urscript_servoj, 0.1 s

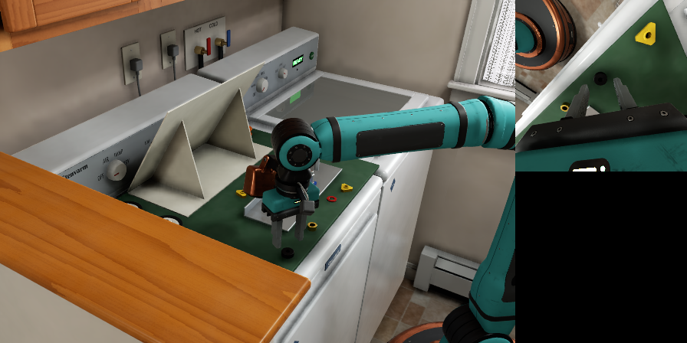R joints -40 -7 102 0 84 68, 462 339 61, 0 0 -100, 46 89 0, 45. Camera 56 1133 743, 45 -73 -51, -84 -54 3
servoj([-0.7023, -0.1207, 1.7879, -0.0004, 1.4738, 1.1840])
rq_move(150)

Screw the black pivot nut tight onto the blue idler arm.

servoj([-0.7041, -0.1202, 1.8317, -0.0003, 1.4303, 1.1860])
